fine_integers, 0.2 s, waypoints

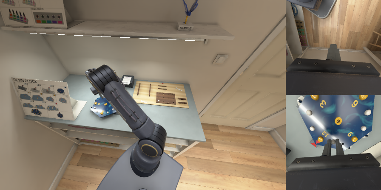R 593 -285 79, -1 0 -100, 17 99 0, 13. L 172 380 251, 1 0 -100, -48 88 0, 0. Base. Head -54 49. Camera 19 -63 686, 39 -53 -75, -81 -59 0
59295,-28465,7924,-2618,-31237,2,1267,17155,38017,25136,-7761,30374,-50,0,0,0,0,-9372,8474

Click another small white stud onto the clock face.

62391,-26288,7481,-1299,-31413,-32,0,17140,38016,25136,-7760,30373,-34,0,0,-2,-2,-9348,8474
